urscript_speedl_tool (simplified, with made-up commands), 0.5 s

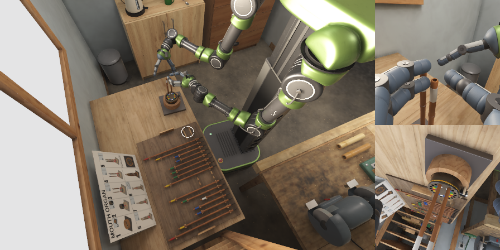R -155 975 873, 1 73 -68, 82 38 43, 126, tips 0 -75 146, 12 74 147, -12 74 147. L -105 900 775, -91 13 40, 40 2 92, 15, tips 0 17 146, 12 -16 146, -12 -15 147. Base. Camera 1911, 0 90 45, 100 0 0

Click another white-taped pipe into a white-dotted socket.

right: speedl(in_tool([0.000, 0.000, 0.000, 0.00, 0.00, 0.00]), a=5)
right: rq_move(0)
right: set_thumb([0.000, 0.000, 0.000])
right: set_index([0.000, 0.000, 0.000])
right: set_middle([0.000, 0.000, 0.000])
left: speedl(in_tool([0.033, 0.028, 0.001, 0.01, -0.44, -0.03]), a=5)
left: rq_move(220)
left: set_thumb([0.000, 0.000, 0.000])
left: set_index([0.000, 0.000, 0.000])
left: set_middle([0.000, 0.000, 0.000])
set_base([0.000, 0.000, 0.000])
